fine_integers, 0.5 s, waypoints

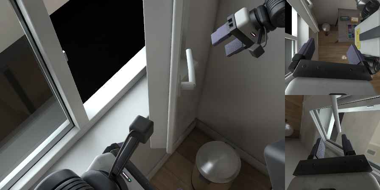R 508 -351 1471, 52 47 -71, 58 42 70, 50. L 390 94 1653, -8 -69 -72, -99 14 -3, 94. Camera 270 218 2167, 37 -38 -85, -76 -64 -4
50766,-35114,147142,11812,23987,10173,5042,38986,9431,165277,16211,-18929,6874,9400

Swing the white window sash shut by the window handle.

50964,-33857,149917,11284,23814,9910,5042,38980,9438,165278,16211,-18928,6873,9400
